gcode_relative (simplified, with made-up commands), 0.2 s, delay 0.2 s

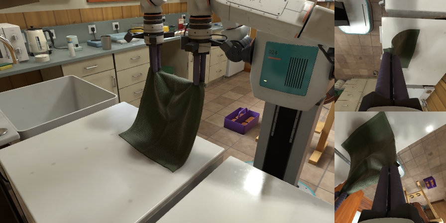R 549 -322 244, 0 0 -100, 26 -97 0, 9. L 549 -125 245, 0 0 -100, 96 26 0, 9. Camera 1100 282 488, -63 -63 -46, -70 72 -2

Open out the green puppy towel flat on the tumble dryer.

T1 G91 G1 X-2.7 Y0.7 Z5.7 A0.0 B0.0 C0.0 S4.0
T2 G91 G1 X-2.5 Y0.5 Z6.8 A0.0 B0.0 C0.0 S4.1
